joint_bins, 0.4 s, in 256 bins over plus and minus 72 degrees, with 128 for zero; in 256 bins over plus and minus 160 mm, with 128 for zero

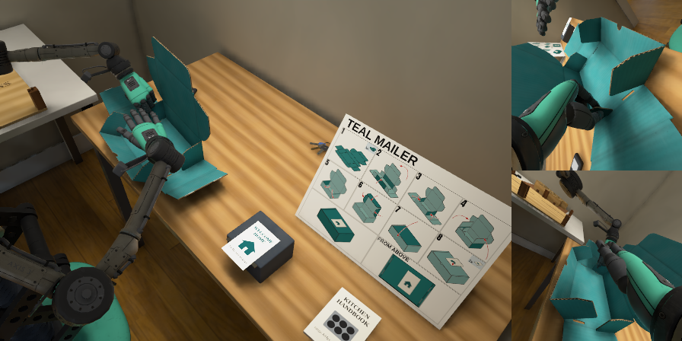R joints 48 44 -45 102 108 -56 -57, 473 -35 113, 4 47 -88, 7 88 47, 30, tips 56 103 75, 26 143 96, 4 153 102, -18 145 97, -40 122 86. L joints 64 49 -61 84 99 -63 -74, 565 184 44, 25 -1 -97, 2 100 -1, 0, tips 15 -41 123, 17 -52 125, 6 -45 63, -10 -43 55, -22 -42 51. Torso joints 231. Base. Camera 277 -841 848, 40 56 -73, 82 -57 0

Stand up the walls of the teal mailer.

119 122 127 115 129 127 109 79 128 128 127 128 128 128 128 128 128 128 128 128 128 128 128 128 128 128 128 128 128 128 0 128 128 128 128 128 128 128 128 128 128 128 128 128 128 128 128 128 128 128
